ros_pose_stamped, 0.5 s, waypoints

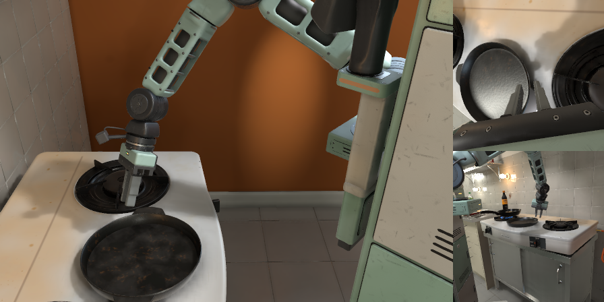R 617 298 890, -11 42 -90, 93 -28 -24, 23. Camera -111 766 1517, 58 -64 -51, -73 -68 2
pose: {position: {x: 0.6165, y: 0.2985, z: 0.8902}, orientation: {x: -0.795, y: -0.565, z: -0.080, w: 0.208}}
gripper: {position: 0.0228}

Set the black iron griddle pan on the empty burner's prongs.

pose: {position: {x: 0.6124, y: 0.3292, z: 0.8415}, orientation: {x: -0.794, y: -0.565, z: -0.079, w: 0.208}}
gripper: {position: 0.0000}
